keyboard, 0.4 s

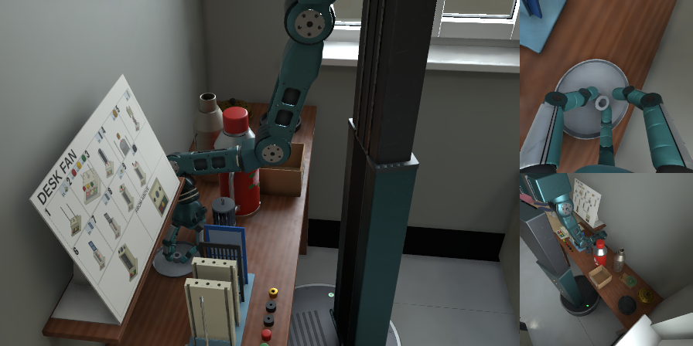R -253 1068 1063, -34 84 -43, -94 -28 19, 27, tips 0 -24 152, 17 10 152, -19 11 152. Base. Camera 1094, -2 60 80, 100 3 0

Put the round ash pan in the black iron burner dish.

> x26 thumb 0 9 -4 index -10 -6 -6 middle 12 -6 -6
